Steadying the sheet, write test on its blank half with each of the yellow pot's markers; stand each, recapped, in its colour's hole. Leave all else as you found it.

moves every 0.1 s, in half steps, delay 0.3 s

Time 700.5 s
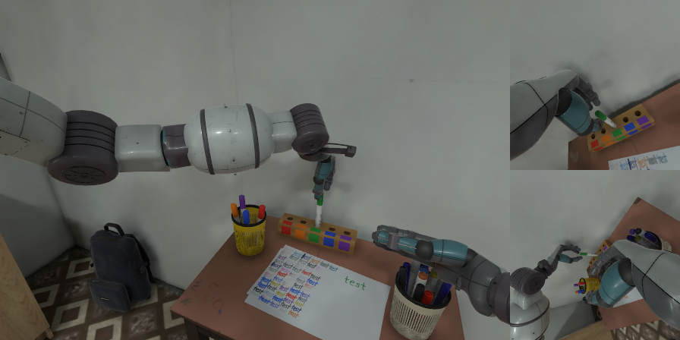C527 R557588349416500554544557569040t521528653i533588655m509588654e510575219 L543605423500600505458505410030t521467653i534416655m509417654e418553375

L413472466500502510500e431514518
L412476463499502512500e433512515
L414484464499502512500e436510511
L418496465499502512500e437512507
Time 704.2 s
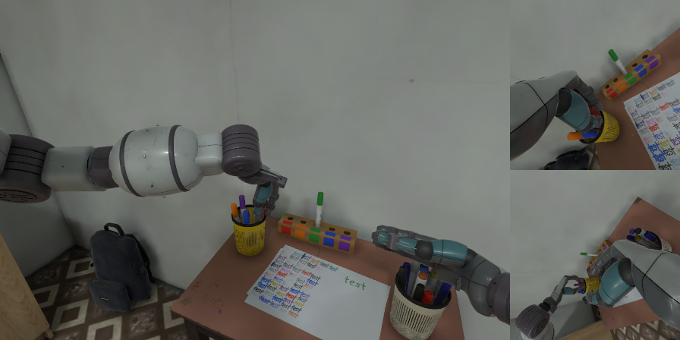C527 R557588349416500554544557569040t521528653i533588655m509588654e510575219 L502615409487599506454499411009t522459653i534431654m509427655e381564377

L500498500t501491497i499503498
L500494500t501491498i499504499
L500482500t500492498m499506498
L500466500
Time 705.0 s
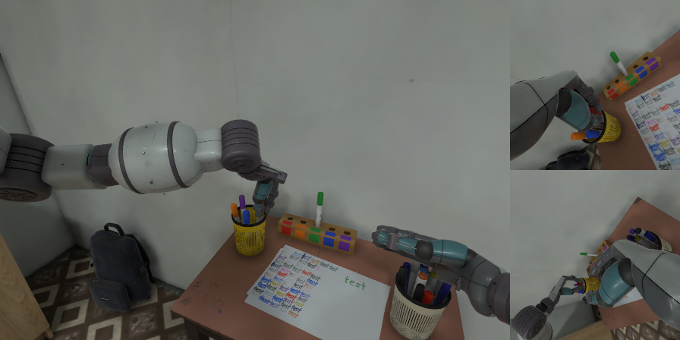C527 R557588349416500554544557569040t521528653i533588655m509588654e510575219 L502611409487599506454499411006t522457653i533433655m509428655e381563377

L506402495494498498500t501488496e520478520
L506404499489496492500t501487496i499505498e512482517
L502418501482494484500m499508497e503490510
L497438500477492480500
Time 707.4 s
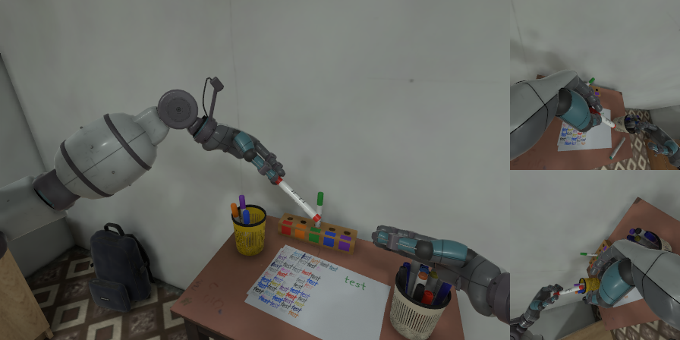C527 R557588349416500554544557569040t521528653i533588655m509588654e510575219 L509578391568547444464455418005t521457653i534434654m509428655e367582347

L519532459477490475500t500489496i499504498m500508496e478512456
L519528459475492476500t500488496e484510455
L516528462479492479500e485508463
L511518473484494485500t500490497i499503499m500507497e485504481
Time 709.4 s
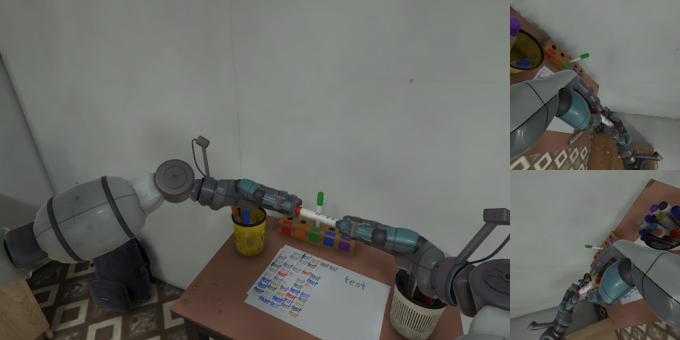C527 R540588358416498554543557570032t521532653i533584654m509585654e503580220 L517588375584500446456443431005t521457653i534434654m508428654e361589327

Rt500501500i500499500m500500501
Rt500504500i500498500m500498500
Rt501509498m500495499
Rt500498501i500501501m501499501
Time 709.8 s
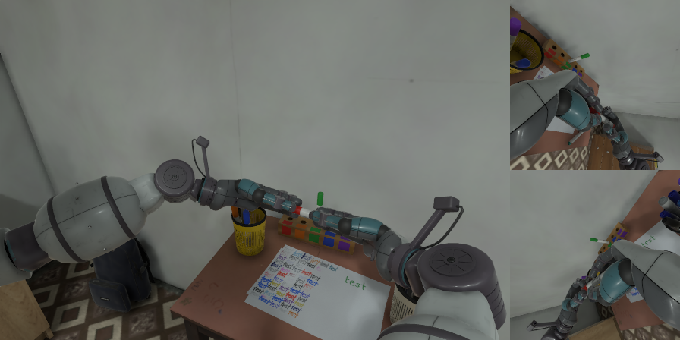C527 R530588365416498554543557570021t522539651i533579653m509581653e498582223 L517588375584500446456443431005t521457653i534434654m508428654e361589327

Rt499497502i500500501m501498501
Rt499497502i500498501m500497501
Rt500502501i500496500m500495500
Rt500505500i500495500m500495500
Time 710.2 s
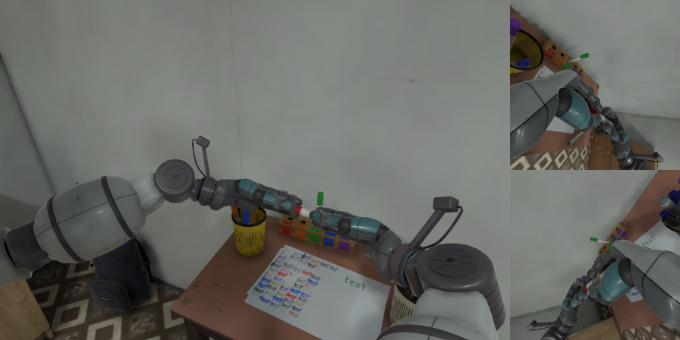C527 R530588365416498554543557570016t522542651i533578654m509579653e497582223 L517588375584500446456443431005t521457653i534434654m508428654e361589327

Rt500505500i500495500m500495500
Rt500505500i500495500m500495500
Rt500504500i500495500m500495500
Rt500499500i500495500m500501500
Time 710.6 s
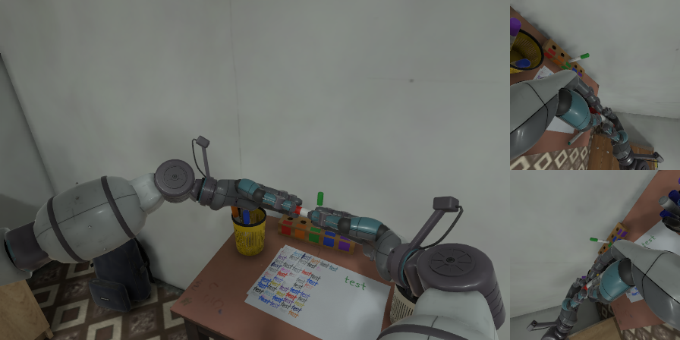C527 R530588365416498554543557570015t522540653i533575655m509575654e497582223 L517588375584500446456443431005t521457653i534434654m508428654e361589327

Rt500503499i500499499m500498499
Rt500508498i500498499m499496498
Rt501510497
Ri499497499
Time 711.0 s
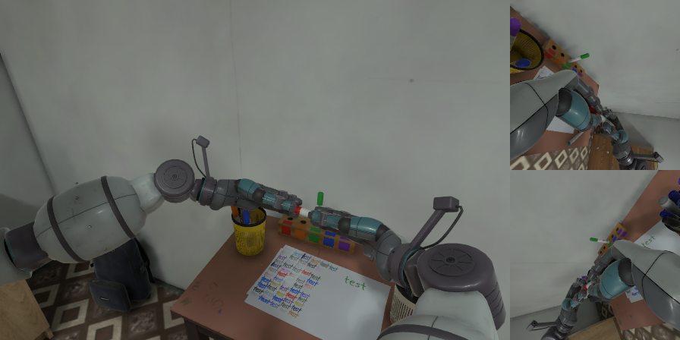C527 R531588365416498554543557570008t522543654i534570655m509572655e498582223 L517588375584500446456443431005t521457653i534434654m508428654e361589327

Ri499496499m500495498
hold
hold
Rt501512497i499494498m500493498 Lt500487496i499504499m500508497
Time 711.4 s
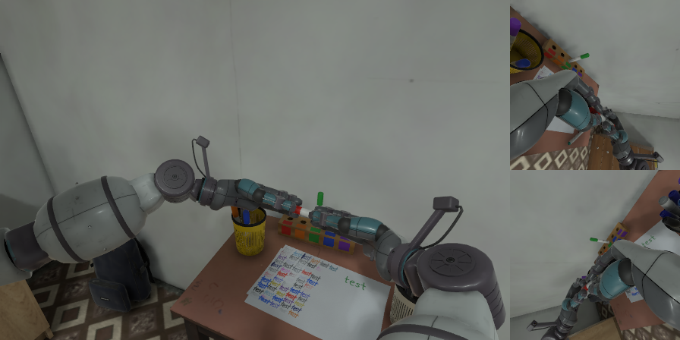C527 R531587365416498554543557570006t522545653i534571655m509572655e497582223 L517588375584500446456443431005t521457653i534434654m508428654e361589327

Rt501515495i498492497m499492497 Lt500485495i499505498m500509496
R503500500
Rt501515495m499492496 Lt500485495m500510496
R505500496
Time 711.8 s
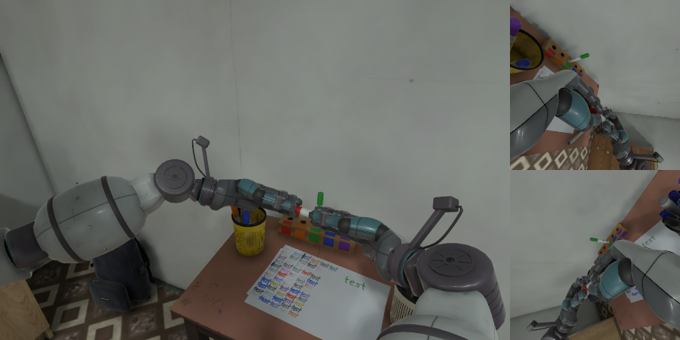C527 R531588365416498554543557570005t522545653i534570655m509571654e497582223 L517588375584500446456443431005t521456653i534434654m508428654e361589327

R508500493 Lm499510496
R510500493t502516495i498491497 Lt500484494i498505498m499511495
R512500494t502519494i498490496m500491496 Lt500482494i498506498m499512495
R513500493t502521492i498489495m500490495 Lt501480493i498507498m499513494
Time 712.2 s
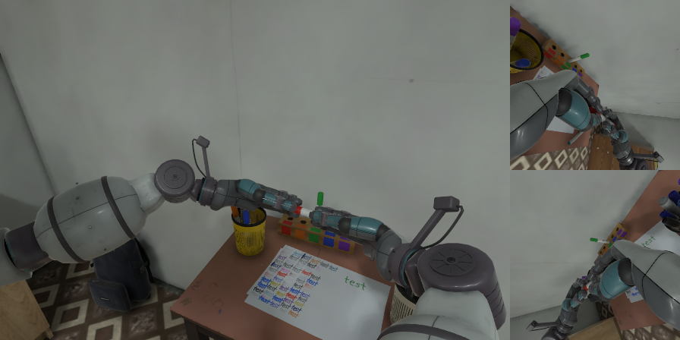C527 R531587364416498554543557570004t522546653i533570655m508570654e498582223 L517588375584500446456443431004t521456653i534434654m509428655e361589327

R514500491t502521492i498488495 Lt501479492i498508497m499514493
R520502487 Lt501478492m499515493
R521502486m499489495 Li498508497
R522502484t502518493i497490496m499490495 Lt500485495i499505499m499512495
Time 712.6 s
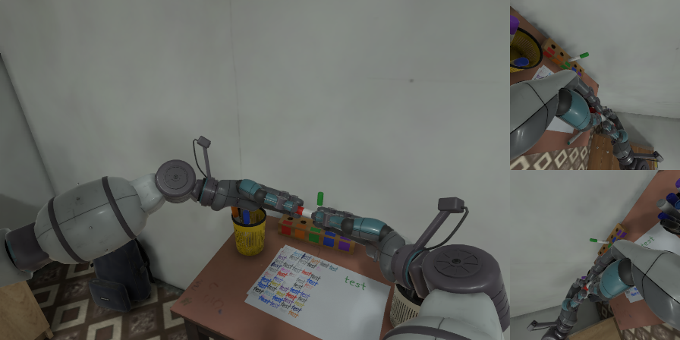C527 R532587364416497554543557570004t522546653i534570655m509570654e498582223 L517588374584500446455443431004t522455653i533434654m509428655e361589327

R529500482t501514495i498492497m500492496 Li499504499
R530500480
R525500484m500493497
R514502491
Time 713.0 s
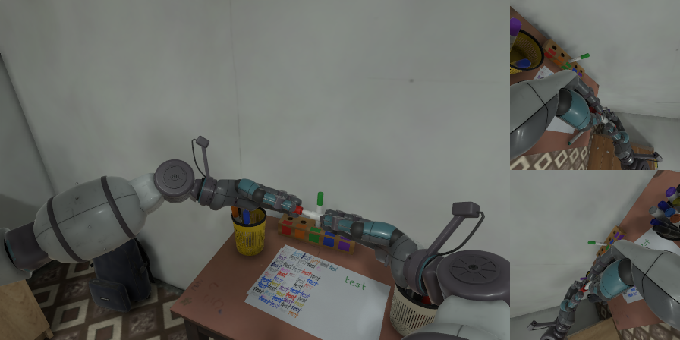C527 R536588361416498554543557570003t522547653i534570654m508570654e500581222 L517588375584500446456443431003t522455653i533435654m510428655e361589327

R505500496
hold
hold
R503504502501498496500t501513496m500494497 L500506500502500501500t500487496i499504498m499511495
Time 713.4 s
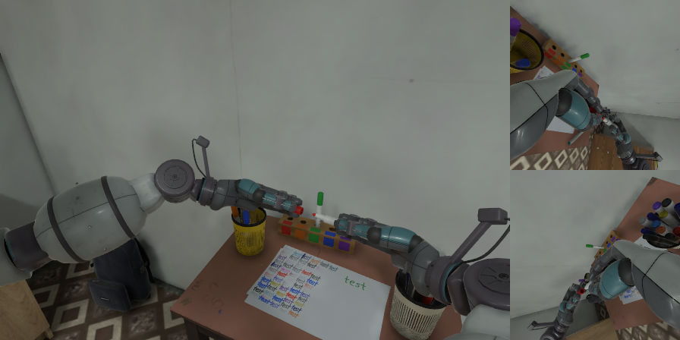C527 R541588358416498554543557570003t522546653i534570654m509570654e502580221 L517588375584500446456443431004t521455653i534435654m509428655e361589327

R506506505500496490500t501510497i498494498m500495498 L501514498505500504500t499489497i499503499m499509496
R512510511499490482500t500509497 L503526500508498506500t499491497i500502499
R515514514499486474500t500508497i498495498m500496498 L504534498512498507500t499491498i500501500m499508497
R519516517500484467500t500508498 L504542498514498508500t499492498
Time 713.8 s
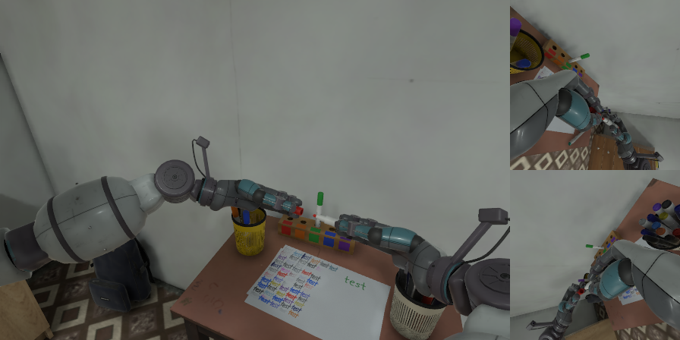C527 R542588358415499553544556570004t522546653i534570654m509571654e503580221 L517589375584501446456443430004t521456653i534435654m509428655e361589327

R519516517498484466500 L504544498516498509500t499493498i499500500
R518516516498484466500t501509497 L504544498516498509500
R516518515500484467500 L504544498516498509500e497498508
R513518515501482466500t501509497 L504544498516498509500t499493498e490494520
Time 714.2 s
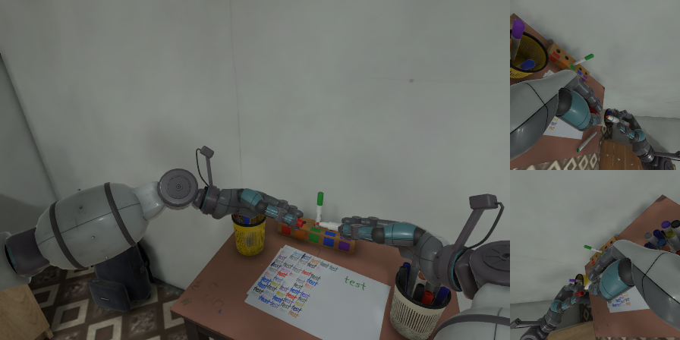C527 R545592361412516544547547575005t521545653i534570654m509571654e509577225 L517597375584510447460447425005t521456653i534434655m508428655e361589326

R511516518499482464500 L504542498514498508500m500507497e496496512
R509516517498484466500 L504544498514498508500t499494498e505502494
R508520516498484466500 L505546496516498509500e511504483
R506520515500484467500 L505544496516498509500e512504481
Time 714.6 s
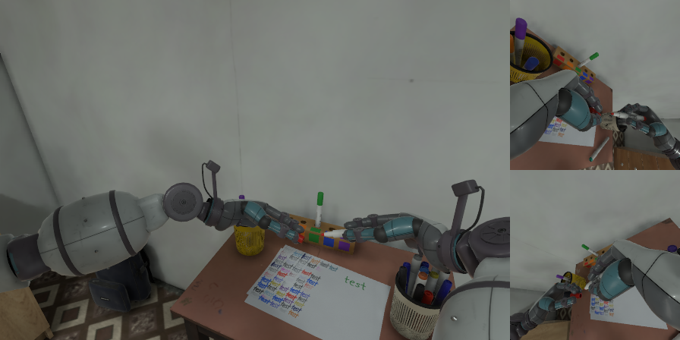C527 R548597364414538533547535581004t521546653i534570654m509571654e516573230 L518607374584522450464454419005t521457653i533434655m508428655e361589328

R508516516501484466500 L505542496516496509500t499492498e506502495
R503522515498484466500 L504546495516496509500i500502499m500508496e501500506
R502520517498484466500 L504546498516498509500
R502516517501482466500t501508498 L506542499514498508500
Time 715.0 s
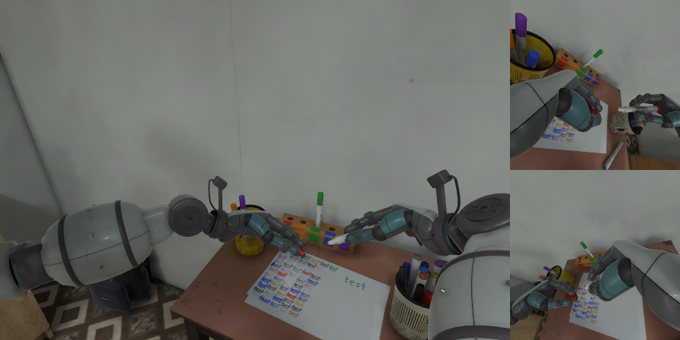C527 R550602367422558523544524587004t521546653i534570654m509571654e521570235 L519617374583532454468461414005t521457653i533434655m508428655e362589326

R499524512500482467500 L505546496513498510500t499490497i500501500
R499526512500484467500 L505546496516498509500
R499522514501484466500 L507540498517498508500
R497526513501482466500 L502542497514498508500
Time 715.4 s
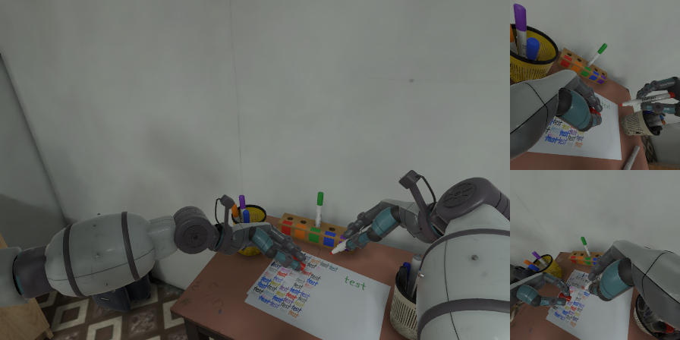C527 R551607370437576514537514592005t521545653i534570654m509571654e523567238 L520627374581542459471468410005t521457653i534435654m509429655e364589325

R496526512500482467500 L502538497510498507500
R494528511498484466500 L503532500506498505500
R494530511499484464500 L500526500
R493532510501484466500 L500522500
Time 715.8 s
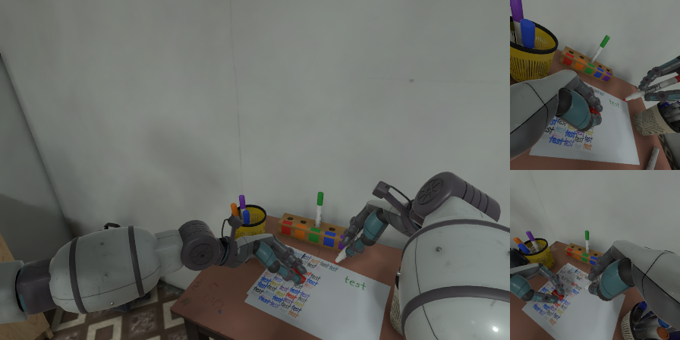C527 R552613372456590507527506596005t522545653i534570654m509571654e525567239 L521637373579551465474476406005t521457653i534434654m509429655e368591320

R493532510500484467500 L500516500
R491534508500484467500 L500512500
R492534507500484470500 L500510500
R495536504500488477500 L500508500
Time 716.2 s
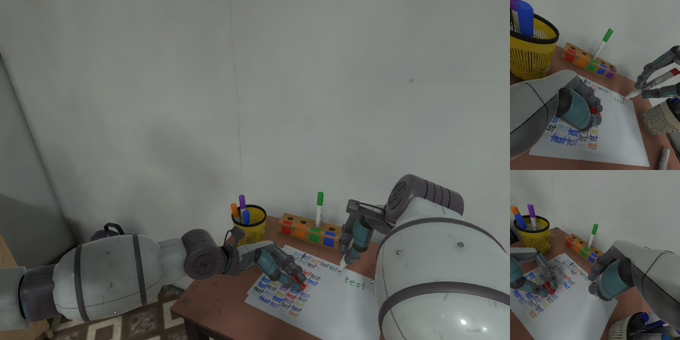C527 R551620374479598503516500599005t522545653i534570654m509571654e524567239 L521642373578553467475477406005t521457653i534434654m509429655e370591318

R498536503499492484500 L500506500
R499530502502496491500 L500506500
R499520502501498496500t501505499i499496499m500497499 Lt501490497i499504498m500507497
hold
